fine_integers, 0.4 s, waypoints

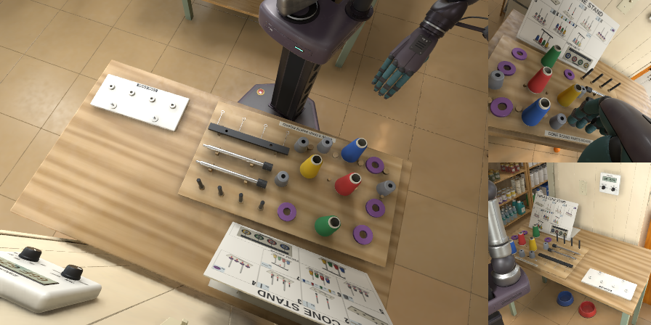R 137 382 240, 0 0 -100, 100 0 0, 83, tips 15 -2 124, 21 94 125, 4 97 125, -12 97 122, -28 98 106. Base. Camera 764 361 871, -27 -20 -94, -65 76 2
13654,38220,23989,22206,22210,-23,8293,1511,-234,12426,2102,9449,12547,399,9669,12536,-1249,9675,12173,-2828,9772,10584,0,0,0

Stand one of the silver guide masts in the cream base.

21477,34680,21899,21719,22939,211,4779,1506,1699,12459,2100,7560,12529,401,7833,12541,-1247,7988,12179,-2722,7903,10950,12,14,4
